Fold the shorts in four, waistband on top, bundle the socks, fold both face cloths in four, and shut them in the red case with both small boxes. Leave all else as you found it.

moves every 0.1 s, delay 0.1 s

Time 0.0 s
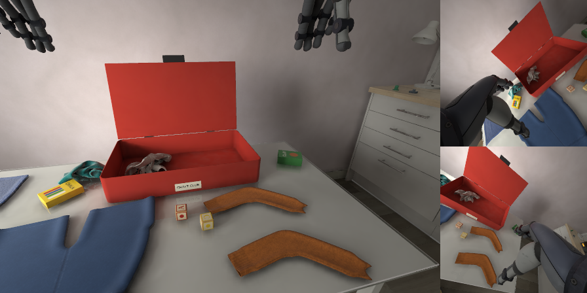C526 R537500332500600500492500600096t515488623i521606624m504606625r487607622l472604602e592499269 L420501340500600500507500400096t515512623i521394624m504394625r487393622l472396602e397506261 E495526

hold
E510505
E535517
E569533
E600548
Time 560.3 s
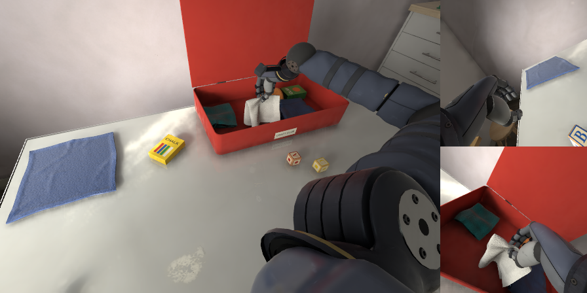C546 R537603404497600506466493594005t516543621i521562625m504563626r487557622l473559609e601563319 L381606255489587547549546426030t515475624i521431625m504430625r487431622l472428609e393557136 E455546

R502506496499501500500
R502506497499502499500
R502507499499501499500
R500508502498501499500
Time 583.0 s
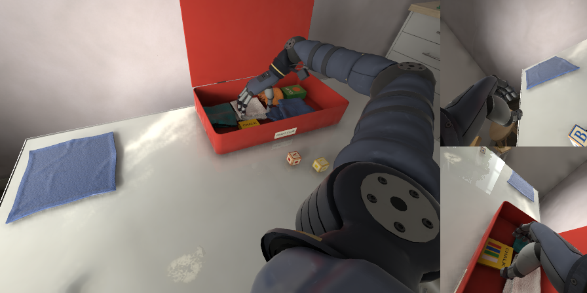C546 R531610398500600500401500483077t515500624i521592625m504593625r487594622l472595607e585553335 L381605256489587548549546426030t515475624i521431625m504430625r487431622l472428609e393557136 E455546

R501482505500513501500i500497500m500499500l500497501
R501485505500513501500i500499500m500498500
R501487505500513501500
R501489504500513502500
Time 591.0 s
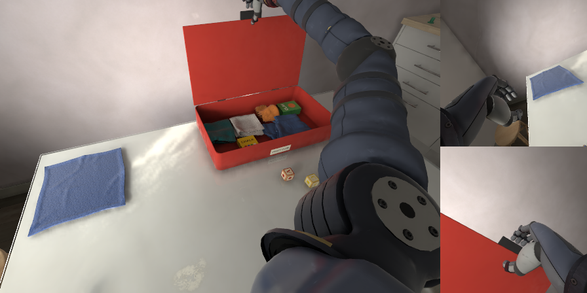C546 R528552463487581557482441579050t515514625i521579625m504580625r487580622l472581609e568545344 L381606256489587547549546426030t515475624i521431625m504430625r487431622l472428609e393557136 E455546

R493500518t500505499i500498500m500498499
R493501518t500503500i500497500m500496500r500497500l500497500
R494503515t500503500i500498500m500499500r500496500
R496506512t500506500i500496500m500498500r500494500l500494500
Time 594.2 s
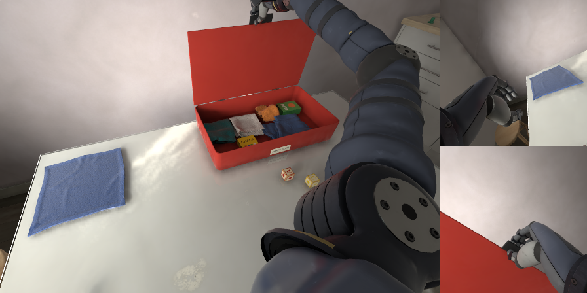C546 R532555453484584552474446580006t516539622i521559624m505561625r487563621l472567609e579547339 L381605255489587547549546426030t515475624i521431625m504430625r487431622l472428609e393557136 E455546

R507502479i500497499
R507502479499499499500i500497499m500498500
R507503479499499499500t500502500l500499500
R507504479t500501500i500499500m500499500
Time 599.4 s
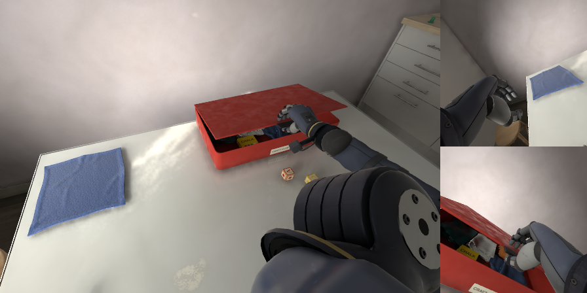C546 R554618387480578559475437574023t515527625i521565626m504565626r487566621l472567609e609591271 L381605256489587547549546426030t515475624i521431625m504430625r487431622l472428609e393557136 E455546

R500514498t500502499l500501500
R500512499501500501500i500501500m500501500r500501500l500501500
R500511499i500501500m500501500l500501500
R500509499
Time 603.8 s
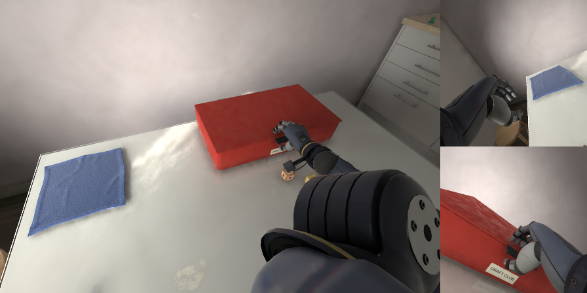C546 R554635386480577560475437573046t515517624i521577625m504578625r488577622l472579610e604599269 L381605256489587548549546426030t515475624i521431625m504430625r487431622l472428609e393557136 E455546

R486499495e498503500
R483500493e500501500
R482500492e499501501
R481498491e499502500
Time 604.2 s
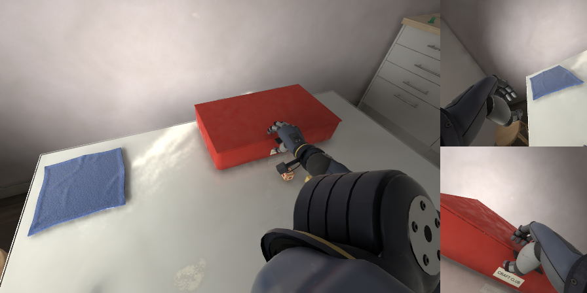C546 R548635383480577560475437573050t515514625i521579625m504579625r488580622l472581610e604600268 L381605256489587547549546426030t515475624i521431625m504430625r487431622l472428609e393557136 E455546

R481495491t500499500i500501500m500501500r500501500l500501500e499501501
R482490492498500499500t500498500i500502500m500502500r500502500l500503500e507490509
R482483493495500499500t500499500i500501500m500501500r500501500l500501500e516473522
R482476493493500498500t500496500i500504500m500504500r500504500l500504500e521461531
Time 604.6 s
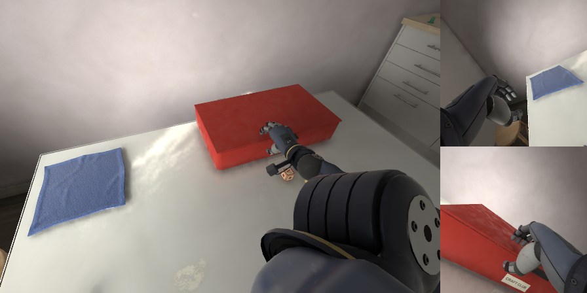C546 R541632380480578559475437574052t515513625i521580625m504580625r488581622l472583610e604600270 L381605256489587548549546426030t515475624i521431625m504430625r487431622l472428609e393557136 E455546

R482471493492500497500t500499500i500501500m500501500r500501500l500501500
R483468493490500497500t500494500i500506500m500506500r500506500l500505499
R483465492489500496500t500498500i500501500m500501500r500501500l500502500
R483466491489500496500t500493500i500507500m500507500r500507500l501504499
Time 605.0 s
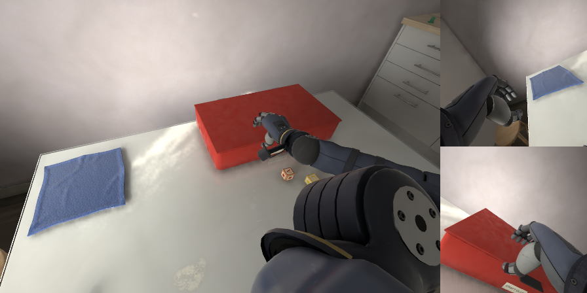C546 R533619376484586548473449582060t515509625i521585625m504585625r488585622l472587609e612582284 L381605256489587548549546426030t515475624i521431625m504430625r487431622l472428609e393557136 E455546

R484468490489500496500t500498500i500502500m500502500r500502500l500501500
R487472490489500496500t500492500i500508500m500508500r500508500l500506498
R489477491490499497500t500497500i500502500m500502500r500502500l500503499
R492484493492499498500t500492500i500507500m500507500r500508500l500506497
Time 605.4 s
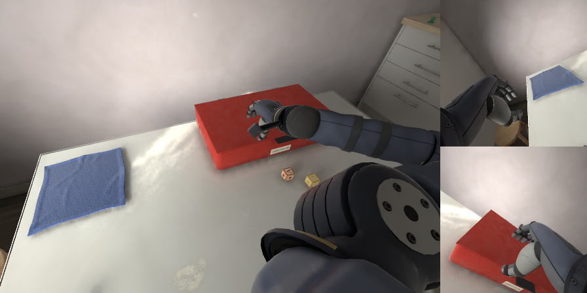C546 R527606372489594534470465589072t515503625i521591626m504591626r487591622l472592608e613567296 L381605256489587548549546426030t515475624i521431625m504430625r487431622l472428609e393557136 E455546

R495489494494500498500
R497494497
hold
Rl500501500
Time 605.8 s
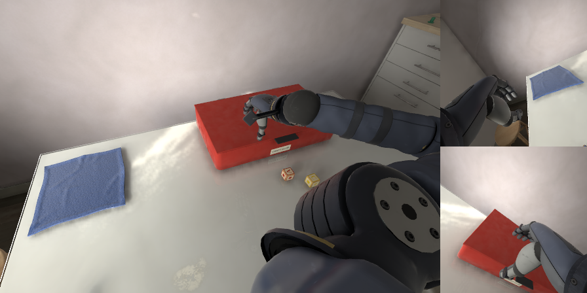C546 R525603369491596527469472591084t515497625i521596626m504596626r487597622l472597606e611564301 L381605256489587548549546426030t515475624i521431625m504430625r487431622l472428609e393557136 E455546

hold
hold
hold
hold
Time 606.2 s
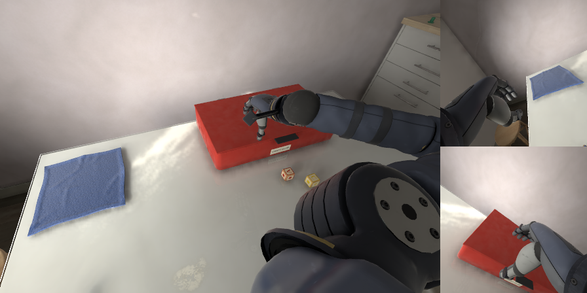C546 R525603369491596527469472591084t515497625i521596626m504596626r487597622l472598606e611564301 L381605256489587548549546426030t515475624i521431625m504430625r487431622l472428609e393557136 E455546

hold
hold
hold
hold
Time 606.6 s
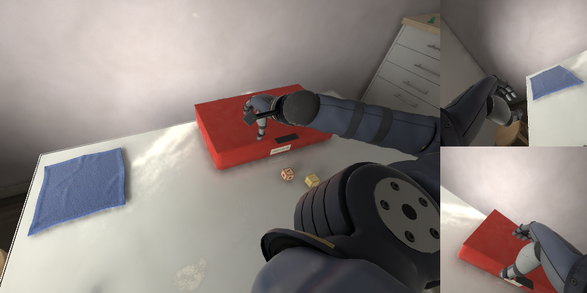C546 R525603369491596527469471591084t515497625i521596626m504596626r487597622l472598606e611564301 L381605256489587548549546426030t515475624i521431625m504430625r487431622l472428609e393557136 E455546

done
